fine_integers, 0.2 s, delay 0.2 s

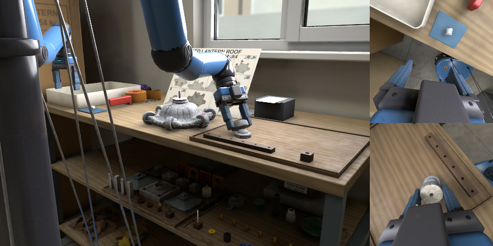R 424 -328 42, -37 -44 -82, -77 64 0, 56. L 438 414 120, 0 0 -100, 0 -100 0, 94. Base. Camera -498 -594 296, 87 43 -25, 44 -90 -1
42405,-32785,4179,10946,-23209,3417,5565,43843,41388,12029,31415,22,8,9400,0,0,0

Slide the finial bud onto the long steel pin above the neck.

43639,-29722,8683,12739,-24675,2328,5180,43827,41392,12044,31414,22,16,9400,10,17,2
